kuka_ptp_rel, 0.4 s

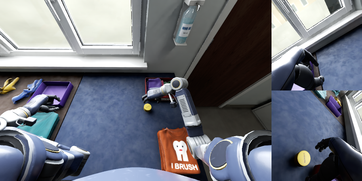R joints 40 24 -49 96 53 -92 -67, 435 -108 98, 10 -1 -99, 7 100 0, 80, tips 15 0 124, 24 94 126, 7 94 125, -10 40 66, -21 39 59. L joints 67 15 2 109 56 -99 -46, 361 443 197, 34 -15 -93, -94 0 -34, 17, tips 15 -24 124, 15 -70 125, 6 -43 74, -10 -41 66, -22 -40 59. Torso joints 598. Base. Head 0 54. Camera 105 1 689, 58 0 -81, 0 -100 0

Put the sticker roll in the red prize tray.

R: PTP_REL {A1 -0.48, A2 -3.11, A3 -1.38, A4 -0.35, A5 -2.68, A6 2.60, A7 -0.75}
R: GRIP(80.0)
L: GRIP(16.9)
